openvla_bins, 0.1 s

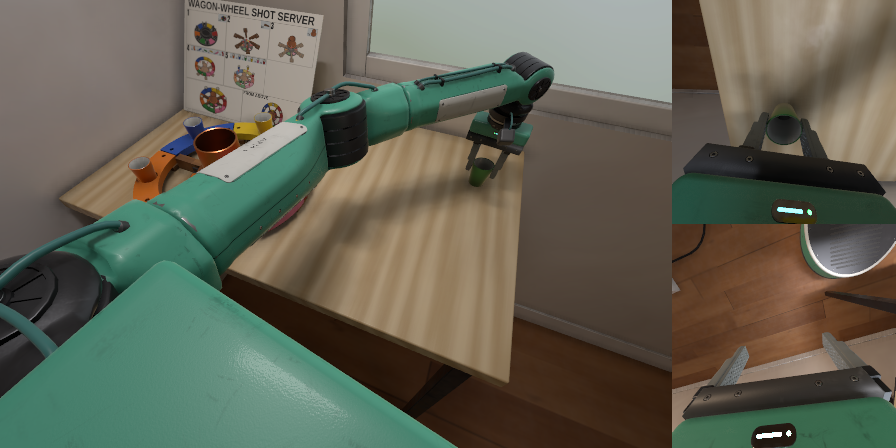R 548 284 217, 0 64 77, -85 -40 33, 110. L 340 -130 718, 1 64 77, -85 -40 34, 45. Base. Head 32 50. Camera 1317, 0 -64 -77

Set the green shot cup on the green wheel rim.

128 128 128 128 128 128 255 123 124 121 128 128 128 82 128 128 128 128 128
